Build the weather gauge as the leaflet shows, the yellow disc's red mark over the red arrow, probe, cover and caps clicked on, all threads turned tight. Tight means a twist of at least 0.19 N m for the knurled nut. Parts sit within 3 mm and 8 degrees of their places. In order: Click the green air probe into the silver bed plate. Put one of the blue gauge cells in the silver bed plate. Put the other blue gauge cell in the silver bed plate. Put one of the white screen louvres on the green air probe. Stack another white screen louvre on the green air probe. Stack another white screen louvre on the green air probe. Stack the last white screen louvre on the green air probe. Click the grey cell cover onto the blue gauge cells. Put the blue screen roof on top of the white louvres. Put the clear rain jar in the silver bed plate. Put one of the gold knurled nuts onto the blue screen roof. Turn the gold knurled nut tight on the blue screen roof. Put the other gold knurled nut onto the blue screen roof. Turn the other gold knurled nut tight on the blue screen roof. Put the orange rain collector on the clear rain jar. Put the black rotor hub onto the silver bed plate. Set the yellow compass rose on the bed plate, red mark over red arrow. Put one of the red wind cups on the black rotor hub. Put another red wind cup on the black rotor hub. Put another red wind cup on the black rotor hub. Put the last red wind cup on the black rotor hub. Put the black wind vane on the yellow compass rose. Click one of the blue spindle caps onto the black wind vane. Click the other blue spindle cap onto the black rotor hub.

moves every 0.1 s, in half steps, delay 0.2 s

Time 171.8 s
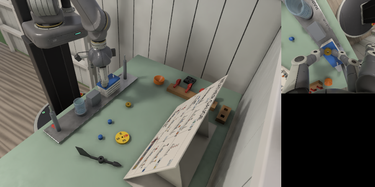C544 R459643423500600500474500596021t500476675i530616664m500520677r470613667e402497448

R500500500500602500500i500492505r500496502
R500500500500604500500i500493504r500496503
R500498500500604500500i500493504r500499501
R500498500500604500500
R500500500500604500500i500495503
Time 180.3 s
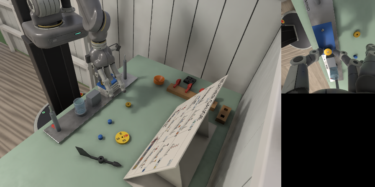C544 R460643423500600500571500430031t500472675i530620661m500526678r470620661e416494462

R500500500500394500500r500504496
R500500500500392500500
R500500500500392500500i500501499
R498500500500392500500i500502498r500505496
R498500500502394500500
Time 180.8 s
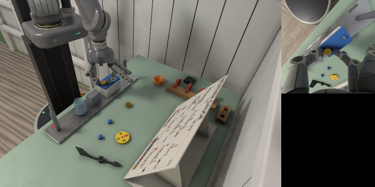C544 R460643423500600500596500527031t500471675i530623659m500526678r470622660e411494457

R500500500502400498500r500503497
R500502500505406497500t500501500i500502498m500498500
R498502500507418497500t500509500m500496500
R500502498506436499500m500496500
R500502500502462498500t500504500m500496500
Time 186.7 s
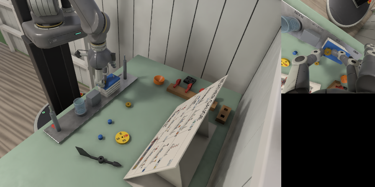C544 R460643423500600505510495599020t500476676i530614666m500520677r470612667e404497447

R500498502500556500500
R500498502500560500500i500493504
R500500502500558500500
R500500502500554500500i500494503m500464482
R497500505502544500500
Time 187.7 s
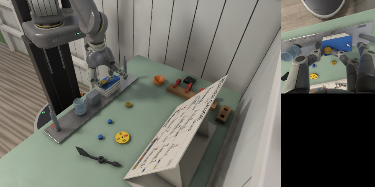C544 R460643422504600503576494565018t500477675i530597675m500519677r470602674e407495452

R494498507t500518493m500475489r500504497
R495498505t500505498i500501500m500492497r500502499
Rt500499500m500501500r500501500
Rt500498500m500502500
R497496505t500497500m500502500
R500490502t500500499m500499500
R507470495t500494500i500509495m500506500r500508495
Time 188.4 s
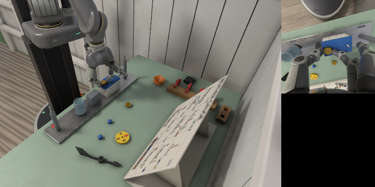C544 R460643422504600504576494564024t500475676i530596676m500522678r470602674e406495452

R521456488498502502500t500494500i500517491r500513491
R551470472497504503500t500495500i500517490m500506500r500515489
R583496454499504504500t500498500i500516489m500503500r500509493
R598522445499504504500i500513490r500511491
R593538448497506503500i500511492m500501500r500508493
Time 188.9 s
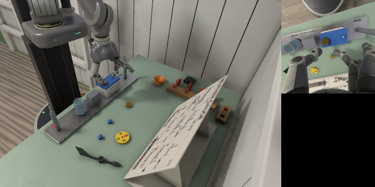C544 R468635418503600502578496563035t500469676i530612667m500528678r470614666e407494454

R576550461495504503500r500507494
R555556473496502501500
R530552484i500501499
R509542494
R500524500
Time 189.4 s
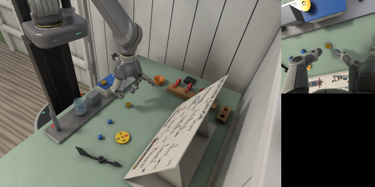C544 R489648407499600501580500560037t500469676i530624657m500529678r470624657e425509441

hold
hold
hold
R498510498
R498520498
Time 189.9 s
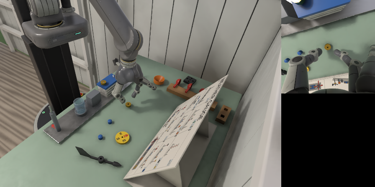C544 R489652406500600500580500560037t500469676i530625657m500529678r470624657e428513438

R500528500
R500532500
R500530500
R500524500t500503500m500497500
R500516500t500504500m500496500
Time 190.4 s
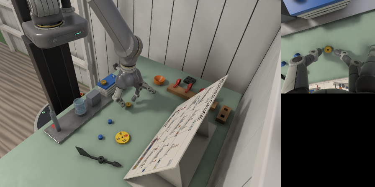C544 R489659406500600500580500560037t500469676i530625657m500529678r470624657e430516436

R500508500t500504500m500496500
R498504500t500504500m500496500
Rt500501500
Rt500505499i500496504m500492498r500496503
Rt500507498i500493506m500490497r500493506
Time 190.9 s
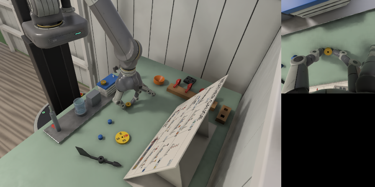C544 R489662406500600500580500560028t500473675i530625657m500524678r470624657e432518435

Rt500511497i500493506m500486495r500492506
Rt500511497i500492506m500486495r500492506
Rt500511497i500492506m500485495r500492506
Ri500492506r500492505
Ri500492505r500492505
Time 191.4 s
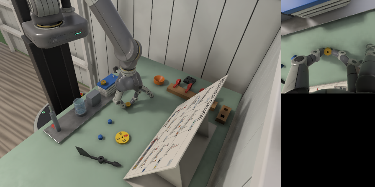C544 R489662406500600500580500560022t500475675i530616664m500520677r470615664e432518435

Ri500492505r500492505
R502500500i500493504r500492505
R502496500i500492504r500492504
R500490500r500491504
R498484500i500494503r500493504
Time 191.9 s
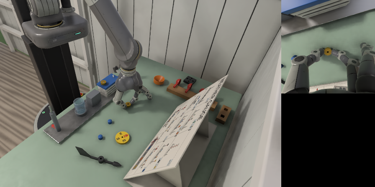C544 R489662406500600500580500560021t500476675i530604672m500520677r470603672e432518435

R498478502i500494503
R496458507500504500500
R490438518500510500500
R472426545500524500500
R456424570500536500500
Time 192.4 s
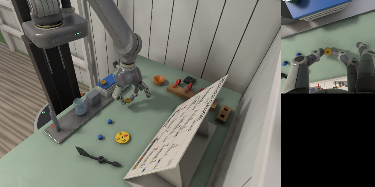C544 R489654407500600500581500558021t500476675i530596676m500521677r470595676e429514438

R447428587502544502500
R442438592502548502500
R445460586502546502500
R453482576502540500500
R471512549502526500500
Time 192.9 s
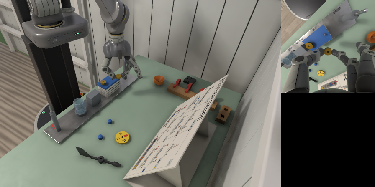C544 R475635428501600499597500524021t500476675i530595676m500521677r470595677e416496458

R487532522502510502500
R497526505
hold
hold
hold
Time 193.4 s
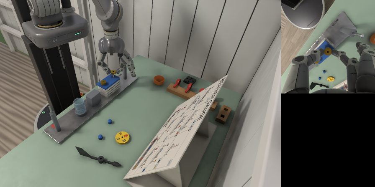C544 R470639437500600500600500508021t500476675i530595676m500521677r470595677e414493465

hold
R500502498
hold
R500500498
hold
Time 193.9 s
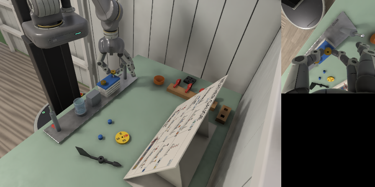C544 R470639437500600500600500508021t500476675i530595676m500521677r470595677e414493465

hold
R500502500500502500500
R500504498
R501506496
R499508496
R498508498
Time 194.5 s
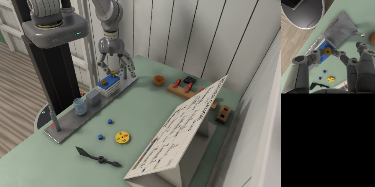C544 R470639437500600500600500507021t500476675i530595676m500521677r470595677e414493464

R500506500
hold
hold
R500500500
hold
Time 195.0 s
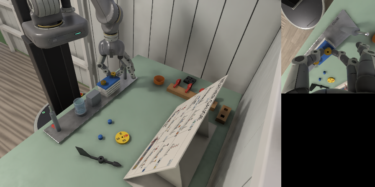C544 R470641437500600500600500507021t500476675i530595676m500521677r470595677e416494463

hold
R500504500
R500508500
R500506500
R500502500
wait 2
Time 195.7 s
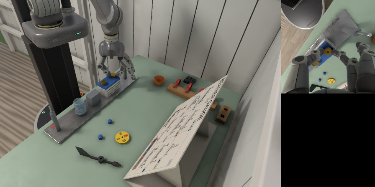C544 R470642437500600500600500507021t500476675i530595676m500520677r470595677e416494462

R500502498500530500500
R500502498500564500500
R500502498500586500500
R500502498500600500500
R500502498498606500500
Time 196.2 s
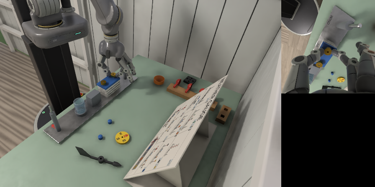C544 R470642437500600500597500475021t500476675i530595676m500520677r470595677e417494464

R500502498498606500500
R500500498500606500500
R500502498500608500500
R500502498500608500500
R500500498500606500500
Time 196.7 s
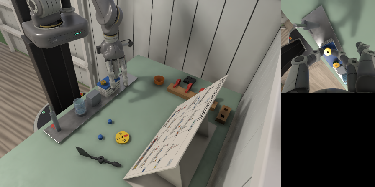C544 R470642436500600500530500405021t500475675i530595676m500520677r470595677e421494469

R500502498498606500500
R500502498498606500500
R500500498500606500500
R500502498500608500500
R500502498498608500500
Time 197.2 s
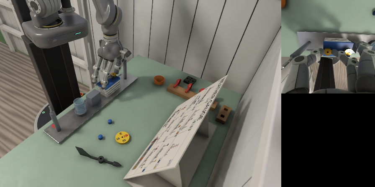C544 R469642437500600500433500425021t500475675i530595676m500520677r470595677e424494475

R500500498498606500500
R500502498500606500500
R500502498500606500500
R500500498500606500500
R500502498500604500500
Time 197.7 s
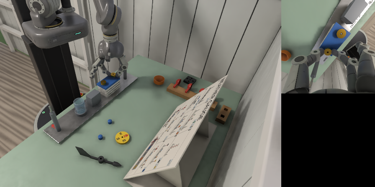C544 R469642437500600500402500519021t500476675i530595676m500520677r470595677e429495482

R500502498500588502500
R500500498500568502500
R498502498500560500500
R498502500500558500500t500505498m500491497e532520544
R498502500500556502500t500501500m500499500e556540575
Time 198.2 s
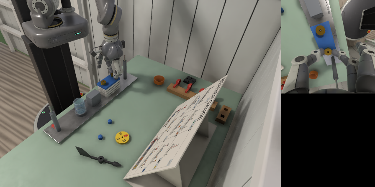C544 R470642437500600500448500586021t500476675i530595676m500521677r470595677e434497489

Rt500498500m500501500e557546578
R500502500498478500500t500497500m500502500e536532551
R498502502500434498500m500502500e509508514
R498502502500408500500
R498500500500398500500
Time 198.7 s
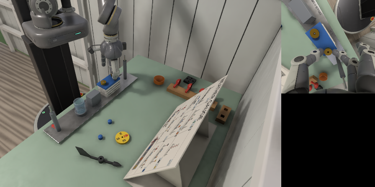C544 R470642437500600500461500592026t500474675i530595676m500523678r470595677e444505504

R498498498500394500500
R498498500500394500500i500514492m500502500r500515492
R500500500500394500500t500499500i500517491r500517491
R500500500500396500500i500519489r500517490
R500500498500396500500i500514490r500512491
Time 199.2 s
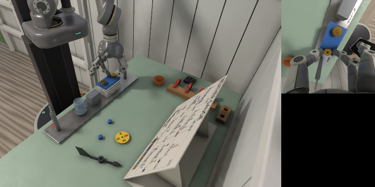C544 R469643437500600500401500517029t500473675i530601673m500525678r470602673e438500495

R500500500502394500500i500511491m500501500r500509493
R500498500502396500500i500509493r500510492
R500498498500396500500i500506495r500508494
R500500498500394500500i500503497
R500500500500396500500i500501499r500502498
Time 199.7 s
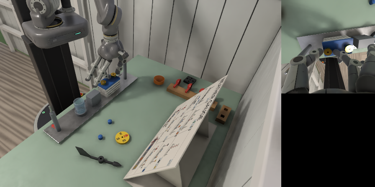C544 R469643437500600500435500424031t500472675i530622659m500526678r470621660e431496485

R500500500500396500500
R500500500502396500500i500501499r500503498
R502500500502396500500r500503497
R502500500500394500500r500502498
R500498500500394500500
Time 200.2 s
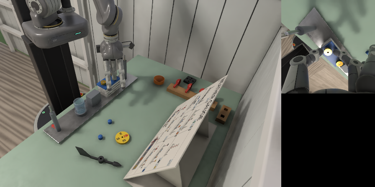C544 R470643437500600500531500405031t500472675i530624657m500526678r470623658e426495477

R500500502502396500500
R500500500502396500500
R500500500500406500500t500504500m500496500
R500500500500426500500
R500500500500452500500m500496500
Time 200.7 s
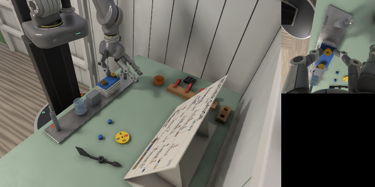C544 R470643437500600500597500478031t500472675i530624657m500526678r470625657e422494471

R500500500500480500500t500499500m500496500
Rm500496500
Rm500499500
Rt500504499i500499501m500495498r500498501
Rt500509498i500495504m500488496r500493506
Rt500512496i500493506m500483493r500493506
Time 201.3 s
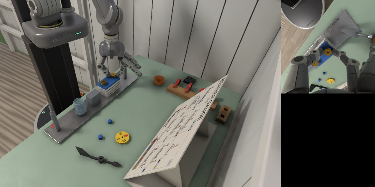C544 R470643437500600500600500508025t500473676i530624657m500522678r470625657e421494469

R498498502i500492506r500492506
Rt500511497i500492506m500483494r500492506
Ri500492506r500492506
Ri500492505r500492505
Ri500492505r500492505
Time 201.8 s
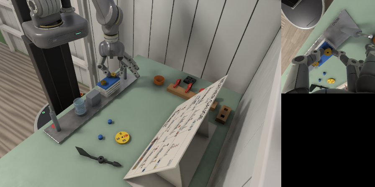C544 R470643437500600500600500508021t500476675i530615664m500520678r470614665e420494469

R498500500500504500500i500492505r500492505
R498500500500528500500i500492504r500492505
R500498500500556500500i500492504r500492504
R500498500500582500500i500493504m500482493r500494503
R498500500500600500500
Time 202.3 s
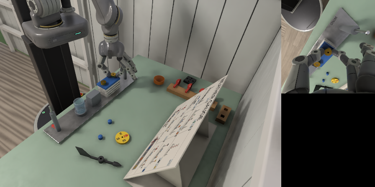C544 R470643437500600500600500492021t500476675i530602672m500521678r470602673e421494469

R498500500500604500500i500495503r500496502e515502526
R498498500500604500500
R498498500500606500500
R498500500500606500500
R498500500500606500500
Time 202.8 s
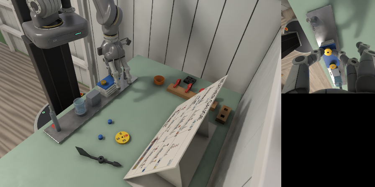C544 R470643437500600500550500414021t500476675i530595676m500521678r470595676e424494475

R498498502500604500500
R498498502500604500500
R498500502500606500500
R498500502500606500500
R498498502500604500500
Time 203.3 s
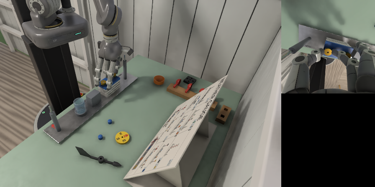C544 R470643437500600500452500412021t500476676i530595676m500521678r470595676e428495481

R498498502500604500500e525510536
R498500502500606500500
R497500503500606502500
R498498502502604502500
R500498502500604500500
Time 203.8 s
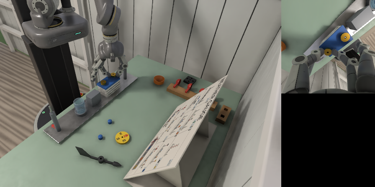C544 R469643437501600500400501497021t500476676i530595676m500520678r470595676e434498490

R500500502500606500500
R500500502500606500500
R500500502500602502500t500509497m500487495
R498498502500584502500t500503499m500495498e541544558
R498500502500558500500t500499500m500501500e546554563
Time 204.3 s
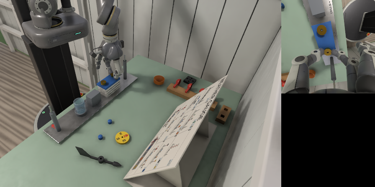C544 R469643437501600500446500584021t500475676i530595676m500520678r470595676e442503502

R500500502500506500500t500498500m500502500
R498498500500452500500t500497500m500503500
R497500497500418500500t500497500m500504500
R498500500500400500500m500503500
R500500500500394500500t500499500i500511494m500503500r500511494
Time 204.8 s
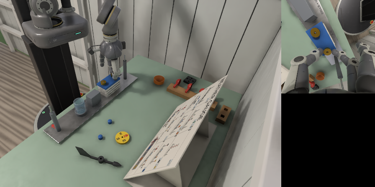C544 R469642437500600500454500589027t500472676i530595676m500522678r470595677e448510510

R498498498500394500500i500517491r500517491e462466447
R500498498500394500500i500517490r500519489
R500498500500396500500i500516489m500501500r500516489
R500500500500396500500i500514489r500512491
R500500498500396500500r500510492
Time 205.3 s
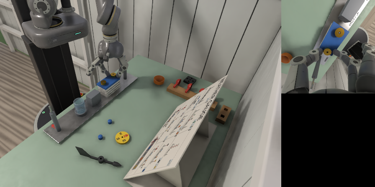C544 R469642437500600500400500506032t500470676i530611667m500526678r470612667e439500497

R500500498500396500500i500507495
R500500500500394498500r500503497
R500498500500394498500
R500498500500396500500
R502500500500396500500
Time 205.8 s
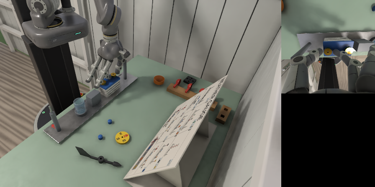C544 R469643437500600500444500417032t500470676i530625657m500526678r470623658e432496486

R500500500500396500500
R500500500500396500500
R500500500500396500500
R500500500500396500500
R500500500500396500500
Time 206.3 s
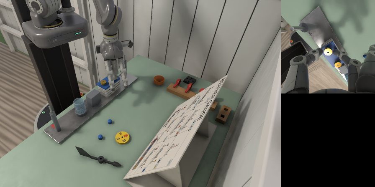C544 R470643437500600500542500409032t500470676i530624657m500526678r470624657e426494478

R500500500500396500500
R500498500500398500500t500504499m500497500
R500498500500416500500t500506499m500495500
R500500500500438500500t500506500
R500500500500466500500t500505500m500495500
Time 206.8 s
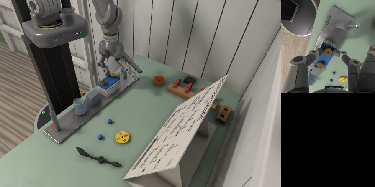C544 R470642437501600500599499486030t500472676i530624657m500525678r470624657e422494472

R500500500t500501500m500498500
Rt500504498i500498501m500492497r500497503
Rt500509496i500494505m500485494r500493506
R500500500502504500500t500511496i500493506m500483493r500493506
R500500500500528500500t500511496i500492506m500483494r500492506
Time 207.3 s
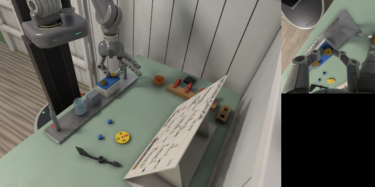C544 R470642437501600500600499508023t500475676i530623659m500522678r470623658e421494470

R500498500500558500500i500492506r500492506
R500498500500582500500i500492506r500492506e513502523
R498500500500598502500i500492505r500492505
R498498500500604502500i500492505r500492505
R498498500500604500500i500492505r500492505
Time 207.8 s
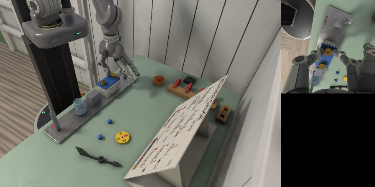C544 R470643437500600500591500459021t500476675i530612667m500521677r470611668e423494473

R498500500500604500500i500492505r500492505
R498500500500606500500
R498498500500606502500
R496498499500604502500
R498500502500604500500
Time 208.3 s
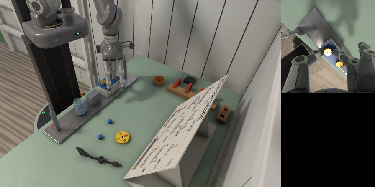C544 R470643437500600500511500401021t500476675i530600674m500521678r470600674e427495479

R498500502500604500500
R496498501500604502500
R498498502500604502500e525510538
R498500502500606500500
R497498503498606500500
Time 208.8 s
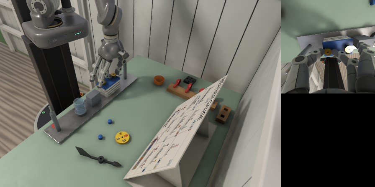C544 R470643437499600501421500438021t500476675i530599675m500521677r470600675e432497486

R497498503500604502500
R497500503500604502500
R498500502500606500500
R500498502500604500500
R500498502500604502500
